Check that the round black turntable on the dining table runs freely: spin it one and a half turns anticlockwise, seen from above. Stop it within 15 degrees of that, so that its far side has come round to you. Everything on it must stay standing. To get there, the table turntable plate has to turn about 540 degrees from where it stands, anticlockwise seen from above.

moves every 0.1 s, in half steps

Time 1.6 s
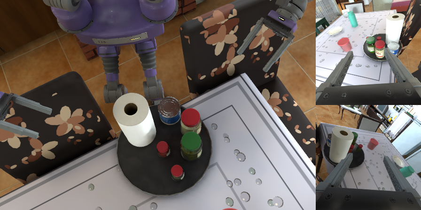C566 R405699326590535474489460409080e382650438 L548706371438542434430508571080e497650453

L500500500500500500460
L496500493499502498460
L490502485500506494460
L480506467497512489500
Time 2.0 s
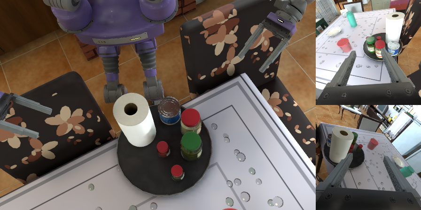C566 R405699327590535474489460409080e382650438 L547707369437544436433511573057e496650453

L471510450496518484460
L463518435494524479460
L461526428493526475464
L460534424493528475500
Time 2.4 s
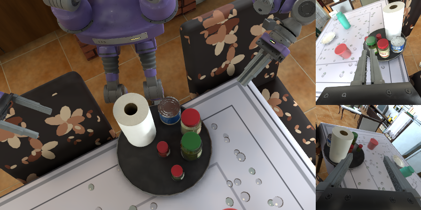C566 R405699327590535474489460409080e382650438 L539711355434551445450524583000e498652448

L462538424490528476500
L462544424490528476500
L463550427490528476500
L463554427488528476500
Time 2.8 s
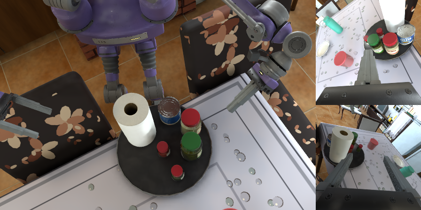C566 R405699327590535474489460409080e382650438 L530721338433559456474537589000e501657439

L464558429488528478500
L466562432488528478500
L469566435486528477500
L470570437486526475500
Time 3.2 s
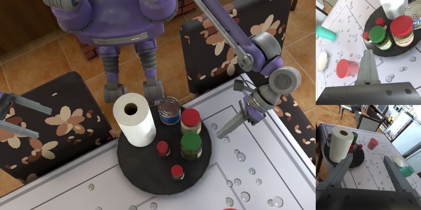C566 R405699326590535474489460409080e382650438 L523735324435567464501548588000e504665428

L469572441486526475500
L472572448486526477500
L474574455486526477500
L476574462485526475500
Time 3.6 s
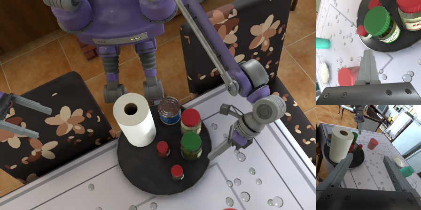C566 R405699326590535474489460409080e382650438 L517751313440574469527555579000e504673418

L475574470485526475500
L479572479486524477500
L482566489486522477500
L488552497489518482500
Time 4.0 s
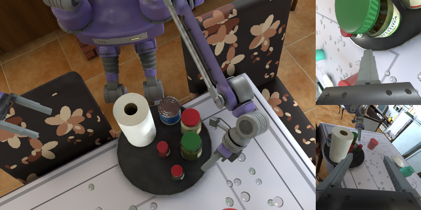C566 R405699326590535474489460409080e382650438 L512766309448580471550556566000e502678414

L492534500493512488500
L498518501496506493500
hold
L500502500
L500500500
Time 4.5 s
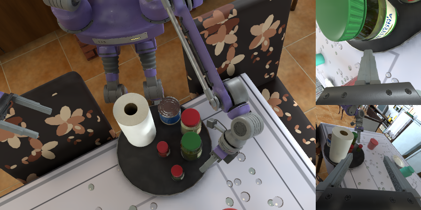C566 R405699327590535474489460409080e382650438 L512770309451582471555556562000e501678413

hold
L498502501
L496504501
L493508502
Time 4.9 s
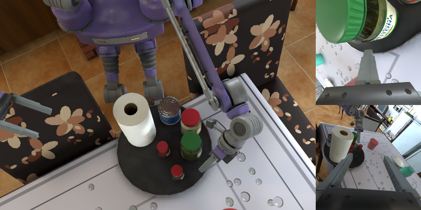C566 R405699327590535474489460409080e382650438 L511770309451582471555556562000e501678413

L493510502
L494510500
L496510499
L498510499
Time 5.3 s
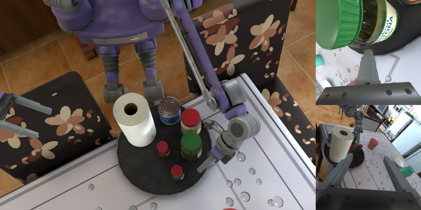C566 R405699327590535474489460409080e382650438 L510773309451582471555556562000e501678412

L500510500
L500510500
L500512500
L500512500
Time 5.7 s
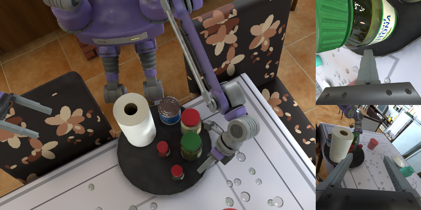C566 R405699327590535474489460409080e382650438 L510775309451582471555556562000e501679412

L500510500
L500510500
L499512502
L500500500
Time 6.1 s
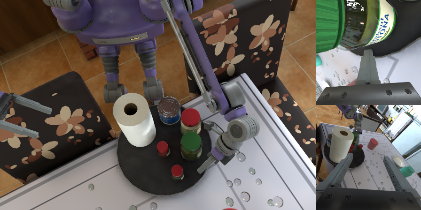C566 R405699327590535474489460409080e382650438 L510776309451582470555556562000e501680411

hold
hold
hold
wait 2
L505502512
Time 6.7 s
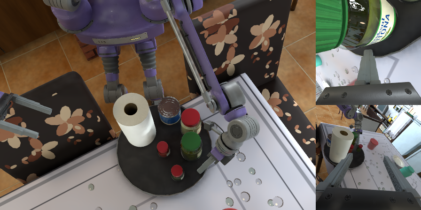C566 R405699327590535474489460409080e382650438 L510776309451582470555556562000e501680411

L512504524502498499500
L521504544503496497500
L526504562503494497500
L524504582502494499500
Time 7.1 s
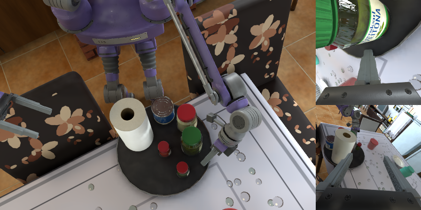C566 R405699327590535474489460409080e382650438 L514776318453583470554554565000e501675416

L517504597503496497500
L503504603
L489506603506502495500
L475506599507508490500
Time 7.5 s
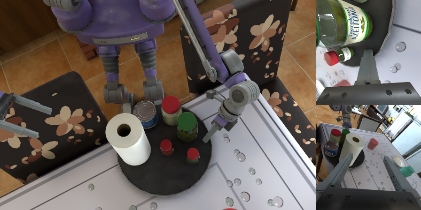C566 R405699327590535474489460409080e382650438 L515776339455585471554552566000e499664426

L462506595510514486500
L450506585511518482500
L443508575512522481500
L446508557512522481500
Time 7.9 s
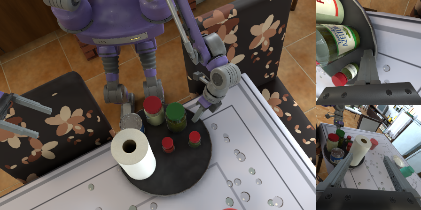C566 R405699327590535474489460409080e382650438 L506776357464591482568539562000e490656436

L455506541509518482500
L465506527506514485500
L472506519505512489500
L480506513504510493500
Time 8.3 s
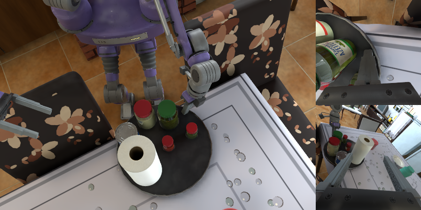C566 R405699327590535474489460409080e382650438 L498777364474596491578527556000e485652440

L488504507501506496500
hold
hold
L498504499
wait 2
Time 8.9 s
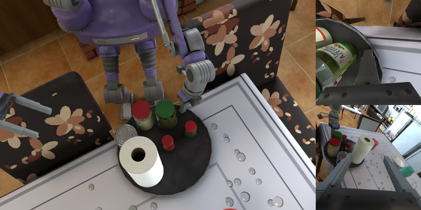C566 R405699327590535474489460409080e382650438 L497777365475597492580525554000e484652441

L501498496499500502500
L504492493499496504500
L511480484498492508500
L521470479495490511500
